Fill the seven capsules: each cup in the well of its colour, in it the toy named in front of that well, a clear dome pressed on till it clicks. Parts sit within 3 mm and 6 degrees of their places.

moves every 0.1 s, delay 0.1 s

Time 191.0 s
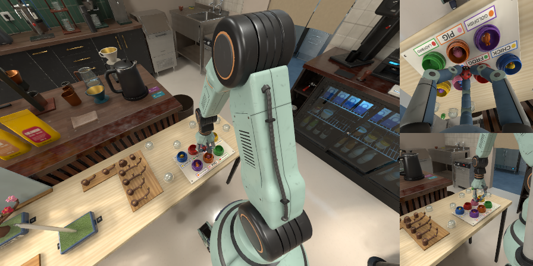C551 R507663356499600500404499527020t500482646i514508647m482510647e521524315

R539504514500479499500
R531507511500482499500
R522508507500487499500
R512506504501493499500
hold
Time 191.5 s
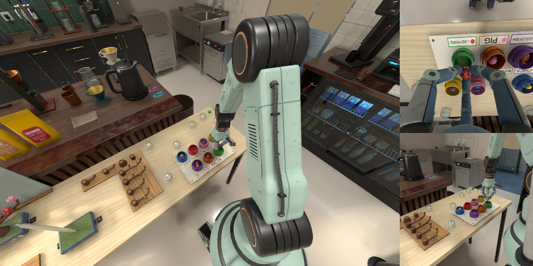C551 R526666362499600499400499492020t500482646i514508647m482510647e530527321

hold
hold
R500508499
R500516498
R500515498
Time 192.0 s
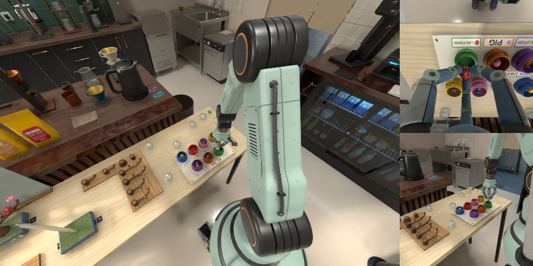C551 R527668363500600501401500490020t500482646i514508647m482510647e530528322

R500510499
R500508500
R500506500
R500504500
hold
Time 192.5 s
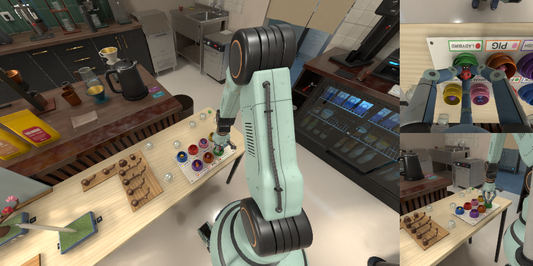C551 R527673362500600501400500490020t500482646i514508647m482510646e529531326

hold
Rt500501500i499498499
Ri499499500m501500500
Rt500499500i501501500m499501500
Rt500497500i503502500m497502500
Rt500496500
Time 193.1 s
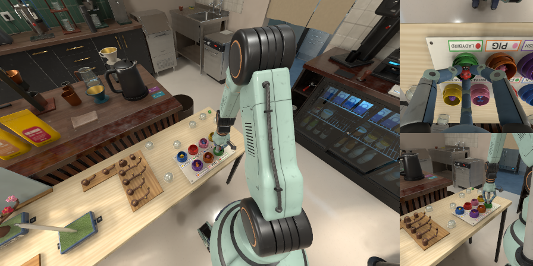C551 R527673362500600501400500490019t500482646i514508647m483510646e529532326

hold
Ri503502501m497502501
Rt500497501
Rt500496501i504502501m496502501
hold
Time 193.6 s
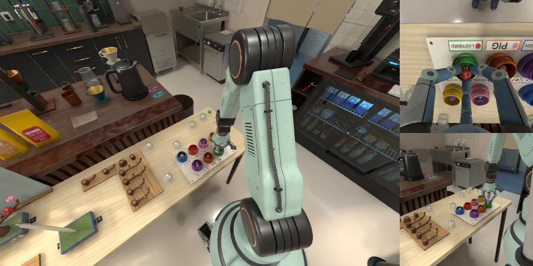C551 R527673362500600501400500490022t500481645i515508646m482510645e529532326

Rt500495502i504503502m495503502
R500500499i504503502m495503502
R500499499t500495502
R500498500i504503502m495503502
R501497500t500495501i504503502m496503502
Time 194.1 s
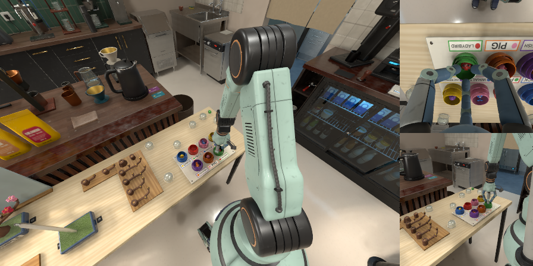C551 R527673362500600501400500490026t500479646i516509646m480511646e529531326

R501492500t500497501
R500486500t500502500i501501500m502499500
R500483500m504498499
R500484499m504498499
R500490500i500499499
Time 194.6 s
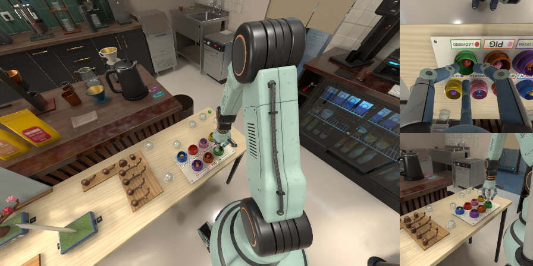C551 R527668362500600501401500490031t500477647i520512647m478512647e530528322

hold
R500499501
hold
R500500500t500506500i496498500m505498500
R500503500
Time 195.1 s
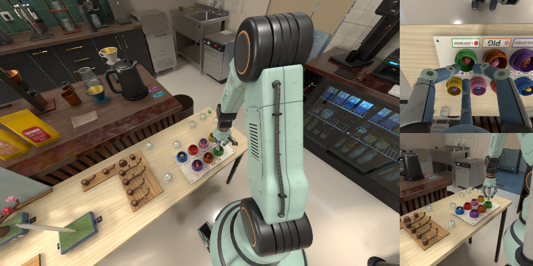C551 R527665362500600500400500490029t500478647i519511647m480511647e530526320

R500505499t500506500i496498500m505498500
R500506499t500506500i495498500m505497500
R500506499t500506500i496498500m505497500
R500506499t500506500i496497500m505497500
R501506499t500506500i495497500m505497500
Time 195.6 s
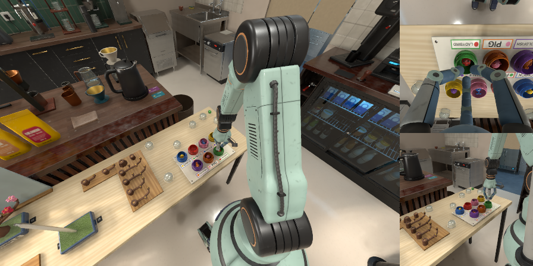C551 R527667362500600500400500490013t500487647i514508647m487508647e530527321

R501506500t500506500m505497500
R500506500t500505500i495497500m505497500
R500506499i495497500m505497500
R500507499i495497499m505497499
R501510500t500505498i496497498m505496497
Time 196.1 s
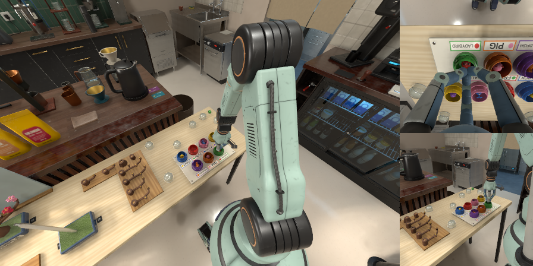C551 R528670361500600500400500490001t500494648i508505648m492505648e530529324

R500513500t500505497i495497497m506496496
R500511500
R500506500t500505497i495497497m506496496
Rt500507497i493496496m509495495
R500503499t500511495i488493493m514492492
